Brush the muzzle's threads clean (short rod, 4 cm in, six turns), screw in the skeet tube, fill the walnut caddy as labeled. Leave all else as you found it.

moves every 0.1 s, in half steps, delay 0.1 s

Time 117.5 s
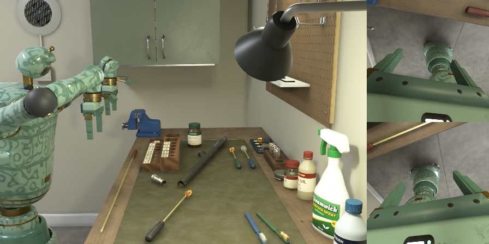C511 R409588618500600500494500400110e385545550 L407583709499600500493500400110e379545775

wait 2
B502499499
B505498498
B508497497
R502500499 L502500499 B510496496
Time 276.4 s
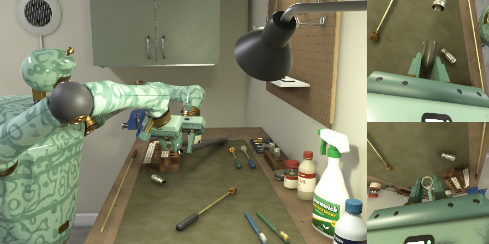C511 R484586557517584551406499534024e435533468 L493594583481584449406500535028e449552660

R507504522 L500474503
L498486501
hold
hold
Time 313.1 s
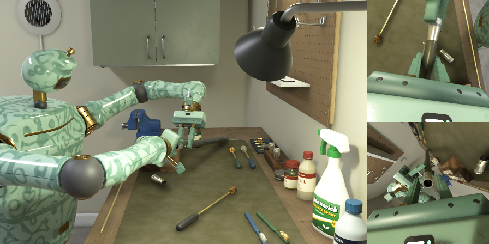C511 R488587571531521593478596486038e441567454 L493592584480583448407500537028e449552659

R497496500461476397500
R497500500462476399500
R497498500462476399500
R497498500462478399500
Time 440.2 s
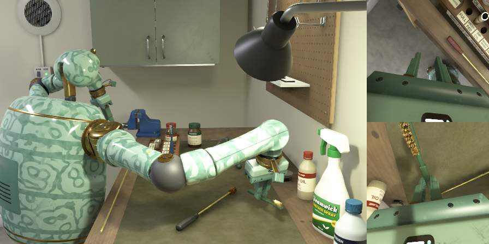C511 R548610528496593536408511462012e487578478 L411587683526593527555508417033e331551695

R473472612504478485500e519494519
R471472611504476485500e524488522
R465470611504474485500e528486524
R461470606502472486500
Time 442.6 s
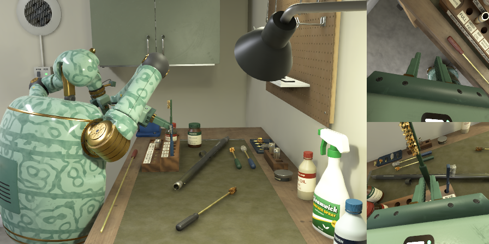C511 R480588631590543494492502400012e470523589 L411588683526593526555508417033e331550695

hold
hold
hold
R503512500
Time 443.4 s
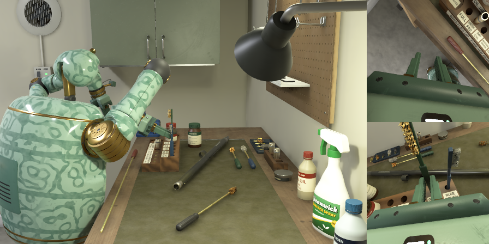C511 R481594631590544494492502400012e472527592 L411588683526593526555508417033e331550695

hold
hold
hold
R500516500
R500534500
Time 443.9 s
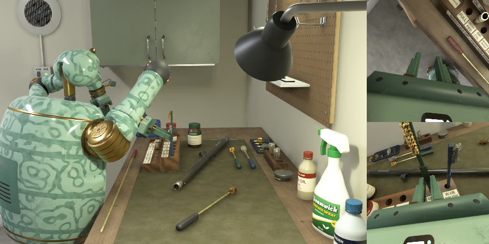C511 R481595631590544494493502400012e472528593 L411587683526593527555508417033e331550695

R500542500
R499540498
R499530498
R500520497
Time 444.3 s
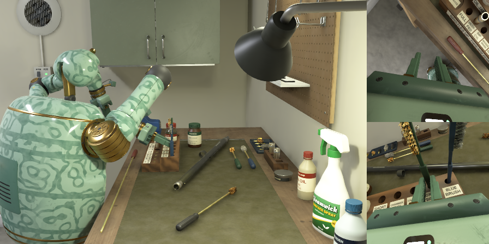C511 R481605631590544494493502400012e473533597 L411588683526593526555508417033e331550695

R500510497
R499504498500500500512
hold
hold
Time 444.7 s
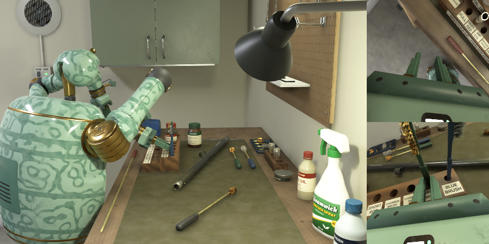C511 R481606631590543494493502400024e473534598 L411588683526593527555508417033e331550695

hold
hold
hold
hold
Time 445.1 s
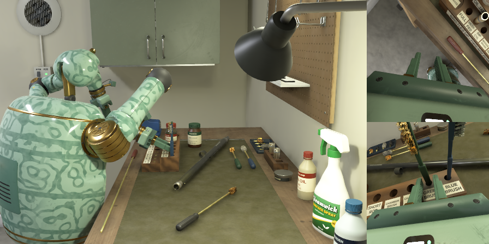C511 R481606631590544494493502400024e473534598 L411588683526593526555508417033e331550695

R490494500
R478488501
R464482502
R456472501499498506500e483486500
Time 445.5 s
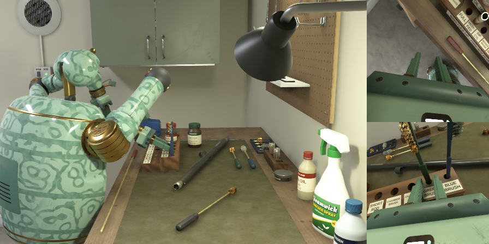C511 R478605632590544494493502400024e470533598 L411588683526593526555508417033e331550695

R451448491496494518500e502470476
R457426479491490529500
R477418465483486540500
R497420460476482548500
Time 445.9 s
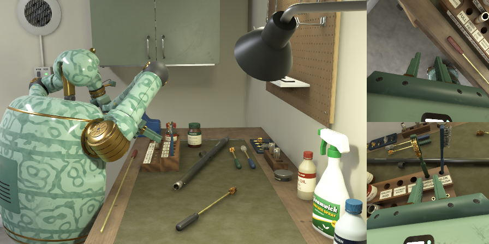C511 R469593629582557496498496400024e474524588 L411588683526593526555508417033e331550695

R512428456473478550500
R519434456475476551500
R527428453489478548500e570500386
R537424445506482545500e567512373
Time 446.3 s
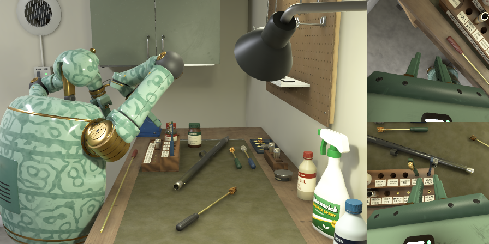C511 R472575619553585496522481404024e489520565 L411588683526593526555508417033e330550695

R549424441526496535500e562522362
R559428442541512525500
R568444437541522519500
R575464437535522517500
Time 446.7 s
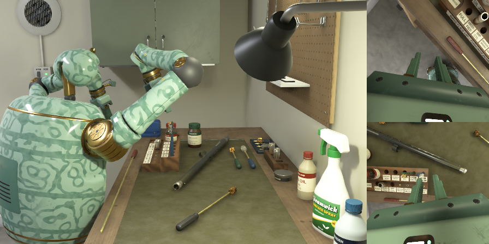C511 R483561608535593515522507403024e502527535 L411587683526593526555508417033e330550695

R566498448524514515500
R549524461514506512500
R526524478505502506500
hold
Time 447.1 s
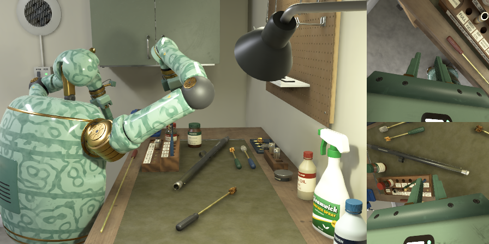C511 R496562598526593527512525404024e506539520 L411588683526593526555508417033e330550695

hold
R498498501
hold
R499496498 L499496498
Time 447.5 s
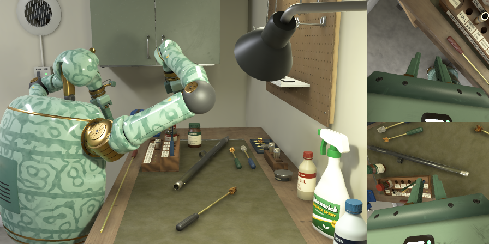C511 R496562598526593526512524404024e506538520 L411588683526593527555508417033e330550695

R498482497e498488501 L498482497e500492500
R496464498e496472498 L498464497502500499500e499478496
R498452497502500499500e492460499 L498452497e498466494
R498448497e492458499 L497448500e500462493
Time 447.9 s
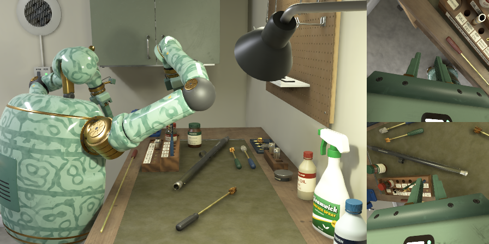C511 R496557597526593527512524404024e505533520 L411582682527593527555508417033e330546695

R500454500e493460500 L500454500e500462493
R502464503e494462499 L501464502e500466493
R502478503e496468498 L501478502498500501500e499470496
R501492502498500501500e501486502 L501492502
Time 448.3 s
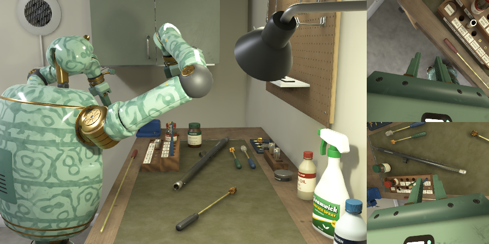C511 R496547598526593527512525404024e503525519 L411573683526593527555508417033e330538693

Re501498502
hold
R500498500 L500498500
hold
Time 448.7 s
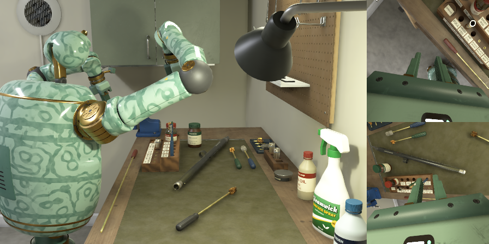C511 R496548598526593526512524404024e503525520 L411573683526593526555508417033e330538693

B500501499
B500503495
B500507488
B500511481
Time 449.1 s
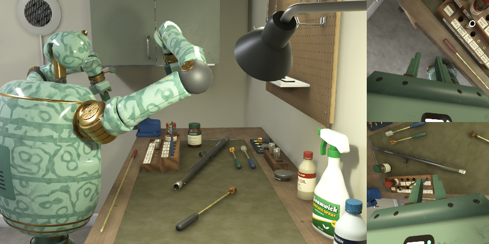C511 R496548597526593526511524403024e502525519 L412573683526593526554508416033e331538695

B500516475
B500520468
B501524461
B501528455
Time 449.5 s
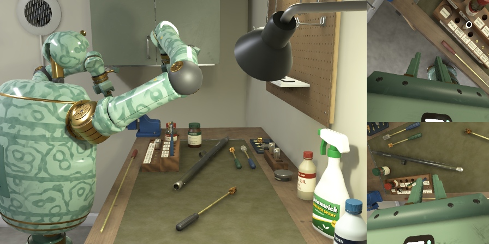C511 R493547592529593523501524403024e491525513 L417573685529593523546508411033e338538705

B501531450
B502535443
B502538438
B502540434
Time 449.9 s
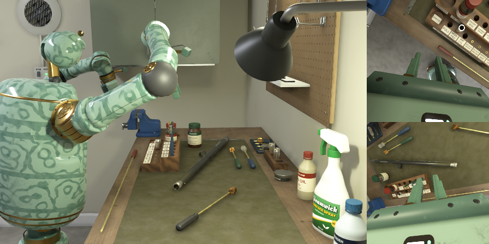C511 R487547584532593519487524404024e471525506 L426573688532593519533508406033e353538721

B503542431
B503545426
B503548423
B504549420
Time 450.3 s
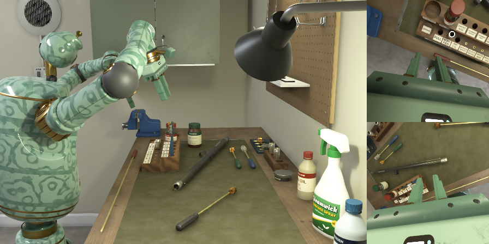C511 R477547575535593512467524409024e444525502 L440573689535593512512508401033e376538737

B504550419
B504551416
B504551416
B504552415
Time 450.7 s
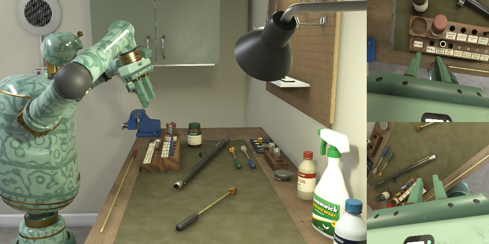C511 R461547566537593502443524421024e413525504 L457573687537593502484508402033e405538749

B503552415
B503552416
B504550418
B504550418
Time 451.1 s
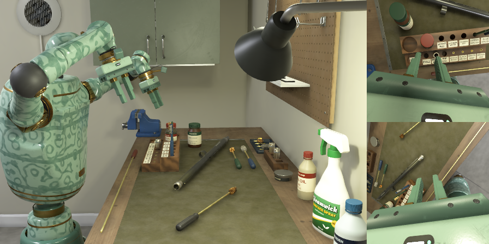C511 R447547563536593493427524436024e383525515 L469573681536593493462508408033e437538754

B504548422
B503546426
B503544429
B502541433
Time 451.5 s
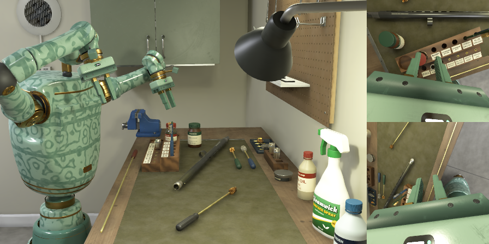C511 R433547563534593485414524455024e360525530 L482573673534593485442508419033e466538751

B502538436
B502535442
B502533447
B501529454
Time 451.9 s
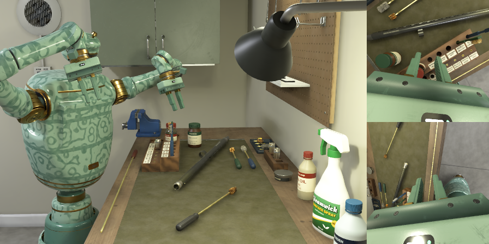C511 R420547565530593479407524473024e344525546 L490573663530593478427508432033e488538744

B501524460
B500520466
B500517472
B500513479
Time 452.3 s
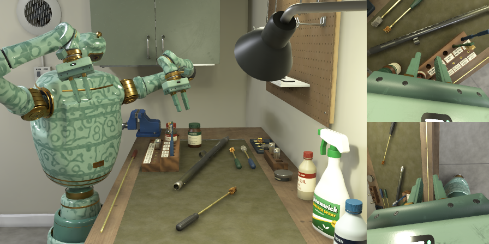C511 R414547568528593476404524482024e335525557 L493573658528593476420508440033e500538738

B500509486
B500505493
hold
hold
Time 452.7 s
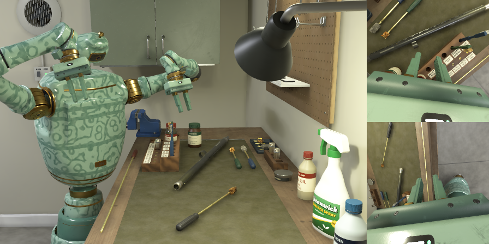C511 R412547569527593475404524486024e334525560 L495573656527593475418508443033e503538737

hold
hold
L528514501500492500503
L557532503498482501500
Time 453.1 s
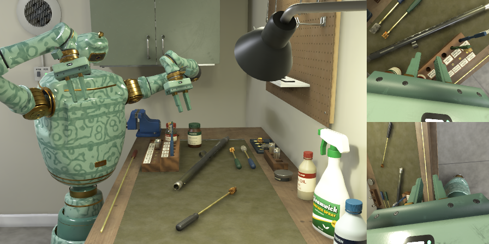C511 R412547569527593475404524486024e334525560 L497574656528593475420508441036e503539737

L582546514497472502500
L598552525494462502500
L605550537494450502500
L606544546492442503500
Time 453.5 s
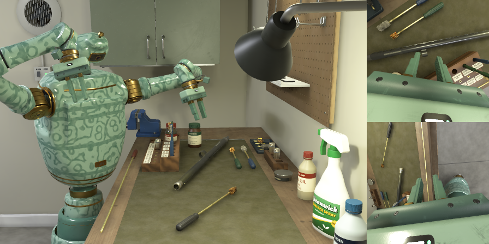C511 R412547569527593475404524486024e334525560 L520586662532593482444503418036e503546743

L605538551492442503500
L606534556493444500500
L607530557496452498500
L606526559496462495500
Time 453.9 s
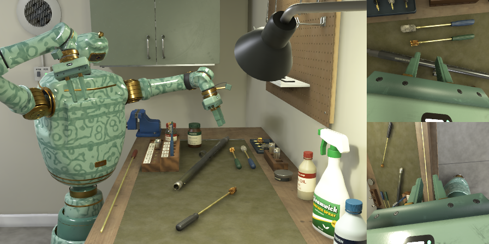C511 R412547569527593475404524486024e334525560 L543593674537593491478499402036e502551748

L608524562498472494500
L605522564501480494500
L602522564502484493500
L600526561502484493500
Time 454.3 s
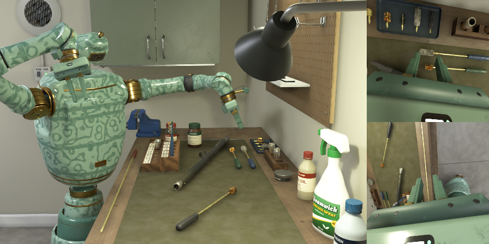C511 R412547569527593475404524486024e334525560 L565599688541591497493500400036e501554749

L584532550501486494500
L561532535499488496500
L533520521
hold
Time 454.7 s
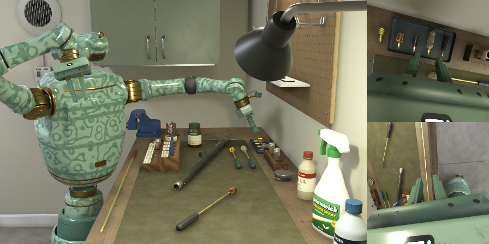C511 R412547569527593475404524486024e334525560 L576605694542591500500500400036e503556747

hold
hold
hold
hold
L499498498
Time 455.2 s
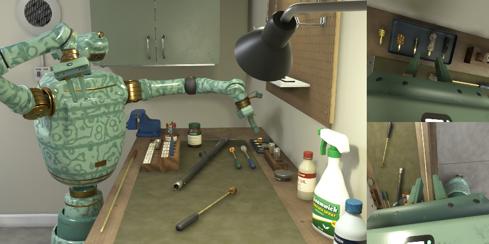C511 R412547569527593475404524486024e334525560 L576605694543590500500500400036e503556747

hold
hold
L500498500
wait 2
L518528491
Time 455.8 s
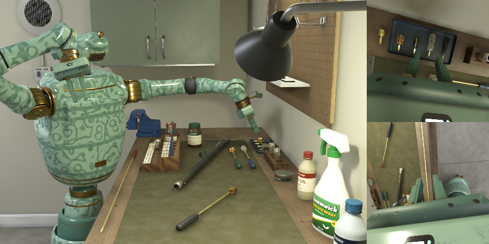C511 R412547569527593475404524486024e334525560 L576605694543590500500500400036e503556747

L536556485
L539566489
L532560493
L522544499
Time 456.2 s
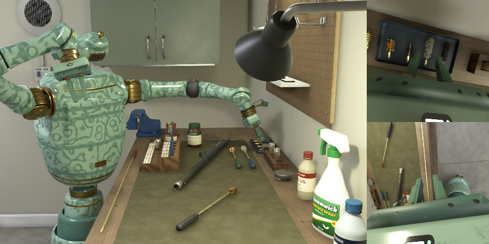C511 R412547569527593475404524486024e334525560 L584619692542591500500500400036e505560739

L514528499
L508516501
L504510499
hold
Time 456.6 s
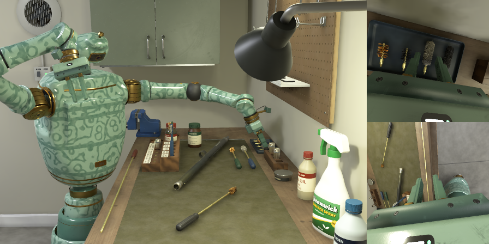C511 R412547569527593475404524486024e334525560 L586622691542591500500500400036e506562737

L500500500
L498500501500500500464
hold
hold
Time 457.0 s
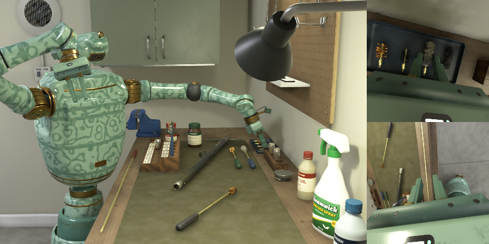C511 R412547569527593475404524486024e334525560 L586622691542591500500500400016e506562737

hold
L500498500
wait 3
L498488501
L497474500
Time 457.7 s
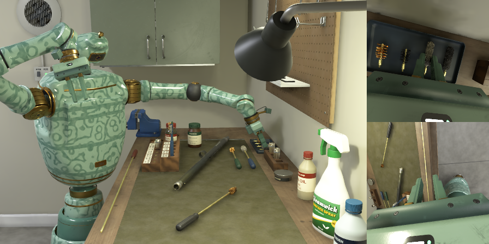C511 R412547569527593475404524486024e334525560 L586622691542591500500500400014e506562737

L490460490500496500500
L477452475500492500500
L453456447500484500500
L434466424500478500500
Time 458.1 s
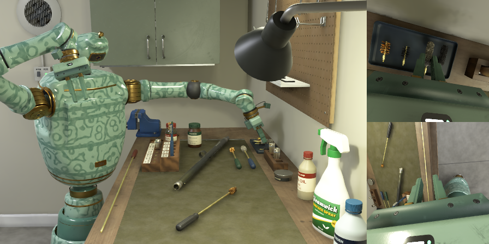C511 R412547569527593475404524486024e334525560 L581613685543590503507500400014e506558736

L426476413500472503500
L422484408500468503500e508478440
L422490411498464501500
L420492410498462501500
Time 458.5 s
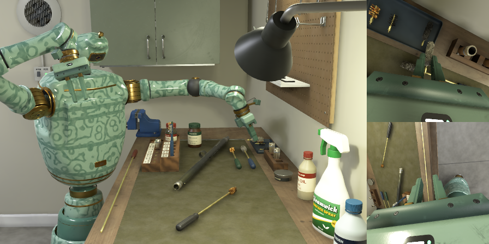C511 R412547569527593475404524486024e334525560 L567609669541591511526500404014e508554724

L423494413498460501500
L423498413500458500500
L420500412500458500500
L420502412500460500500
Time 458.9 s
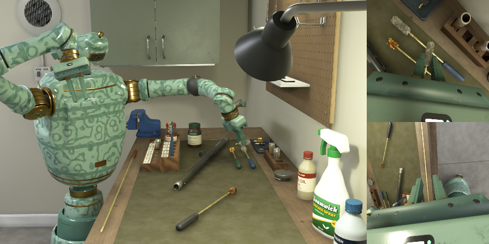C511 R412547569527593475404524486024e334525560 L550608649535591523555500416014e507552703

L422506411500464500500
L422510411500468500500
L422514411500472500500
L427522415499476498500
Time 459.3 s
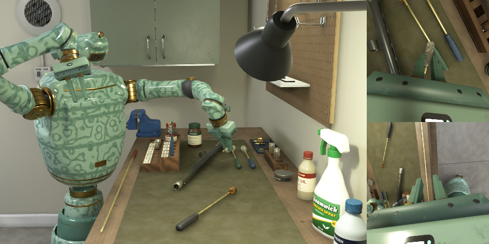C511 R412547569527593475404524486024e334525560 L531611627527591533577500436014e499553680

L448540439499482498500
L471554467500490500500
L489550488
L498532497
